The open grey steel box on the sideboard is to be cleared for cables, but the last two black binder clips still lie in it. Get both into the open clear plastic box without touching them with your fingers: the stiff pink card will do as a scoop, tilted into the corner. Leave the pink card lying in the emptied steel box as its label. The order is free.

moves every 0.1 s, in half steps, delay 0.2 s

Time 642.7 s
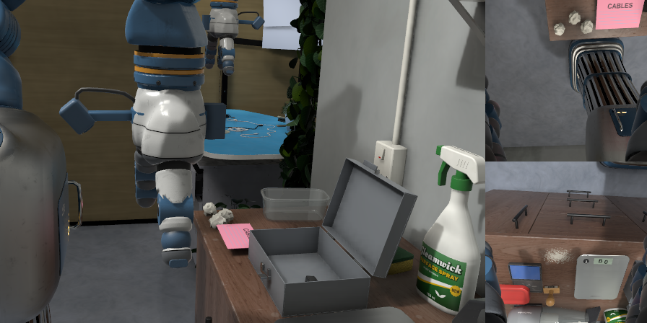C515 R487543361500600500476500597114t500428616i515570617m485570617e431437373 L491522539500600500524500403115t500572616i515429617m485429617e420439525

hold
R500500511t500505500i500494500m500494500 L493500511
R502500529t500511500i500488500m500488500 L483500530
R507498555t500511500 L471500555
R510498579498498501500t500510499i500490499m500490499 L462498578
R511500594t500510499i500490499m500490499 L456500590
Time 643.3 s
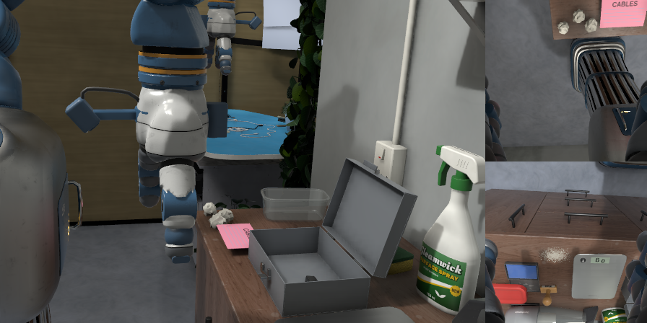C515 R488543365500600500476500597105t500435617i515563618m485563618e431437373 L489522543500600500524500403115t500572616i515429617m485429617e419439526

R513502602499498498500t500511500i500489500m500489500 L455500593
R513502602499498498500t500511500i500488500m500488500 L455498593
R512500604t500512500i500488500m500488500 L454498591
R512500604498498501500t500502500i500498500m500498500 L454500591
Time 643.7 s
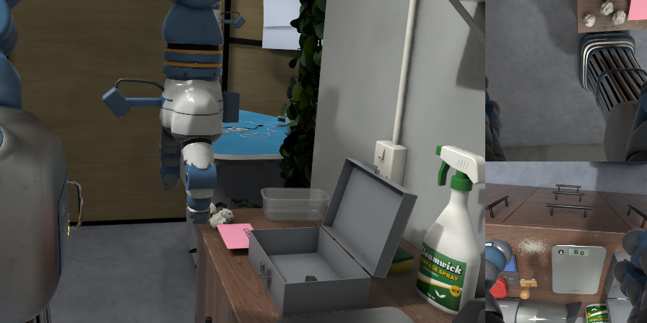C515 R490544386501600499475501597082t500447616i515551617m485551617e434436377 L479522562500600500524500403115t500572616i515429617m485429617e414439532

R512502604t500511499i500491499m500491499 L454500591
R513502602t500503500i500496500m500496500 L454500591
R513500602499498498500t500507499i500494499m500494499 L456500590
R512500604t500515497i500487498m500487498 L454500591
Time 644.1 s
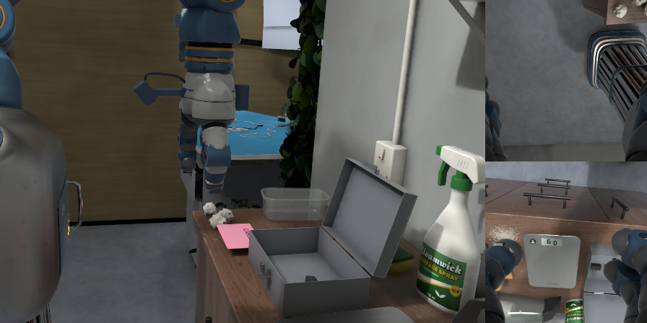C515 R493544408500600497473503596064t500456616i515543617m485543617e441437383 L469522582500600500524500403115t500572616i515429617m485429617e411442537

R512502604t500501500i500500501m500500501 L455500593
R514502603500498500500i500502501m500502501 L454500591
R513500602 L456500590
R511500602499498498500i500503500m500503500 L462500578
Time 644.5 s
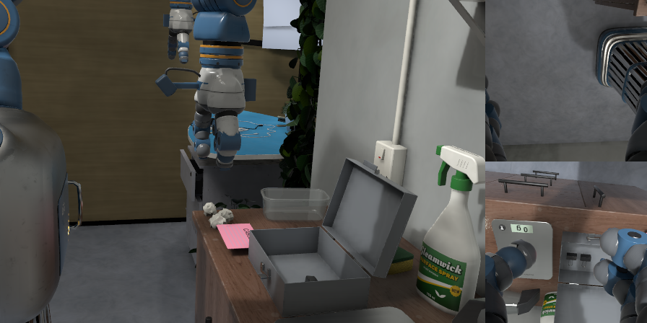C515 R496544431501600497472503596050t500464615i515536617m485536617e450439392 L459522602500600500524500403115t500572616i515429617m485429617e411447544

R512500604499498498500t500498500 L468500558
R512500604498498501500 L481500535
R513502602 L492498513
R513502602499498498500
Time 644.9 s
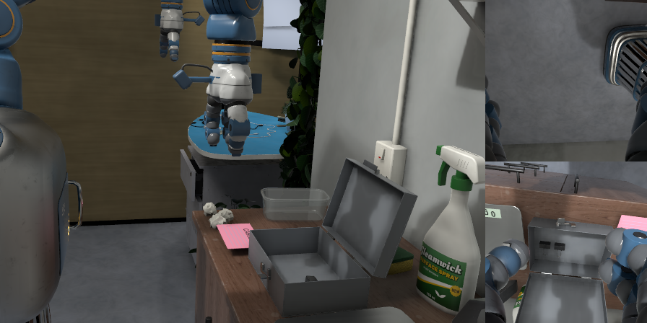C515 R499544454501600496471505596058t500459616i515540618m485540618e458444405 L452522618500600500524500403115t500572616i515429617m485429617e411454552

R513500602499498498500
R511500602
R512500604500498500500
R513502602499498498500
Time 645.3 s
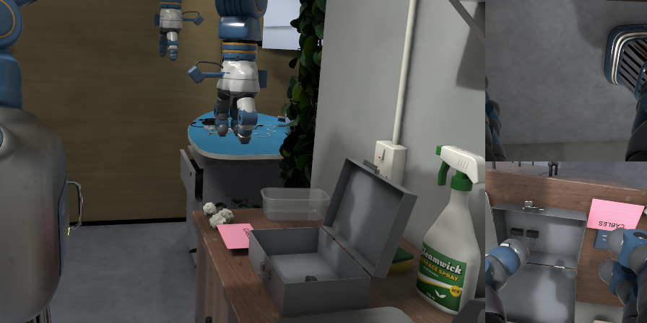C515 R502545476501600494470506595059t500458616i515540617m485540617e464451421 L451522618500600500524500403115t500572616i515429617m485429617e411455553

R511502596499498498500
R508500580
R506500557
R505500532
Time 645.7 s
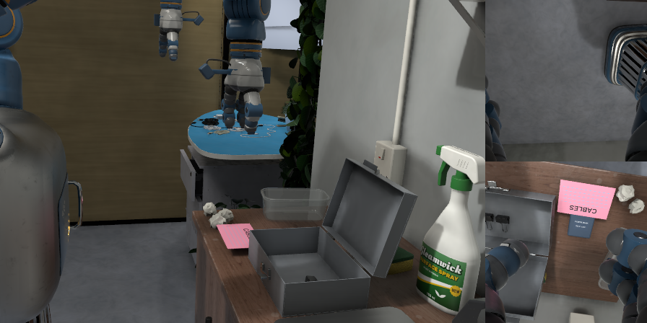C515 R504545498502600493469507595059t500458616i515540617m485540617e467461438 L451522618500600500524500403115t500572616i515429617m485429617e411455553

R502500512
R498498501500498500500
hold
hold
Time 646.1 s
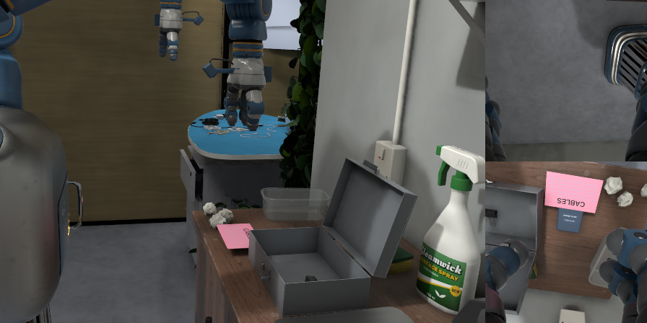C515 R505545504502600494469507595059t500458616i515540617m485540617e467466445 L451522618500600500524500403115t500572616i515429617m485429617e411455553

R500504500 L500504500
R500514500e501516497 L500514500e497514503
R500526500e501530497 L500526500e496528501
R499538498e501538497 L497538499e498538501
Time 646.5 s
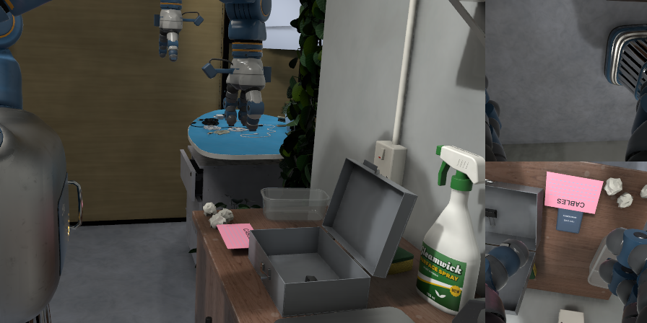C515 R505546504502600493468507594059t500458616i515540617m485540617e467466445 L452523618500600500524500403115t500572616i515429617m485429617e411456553

R500546500e500542500 L500546500e500540500
R499550498e501544502 L500550500e501542502
R500544500e500542500 L500544500e500540500
R500536500e500540500 L497536499e499538498
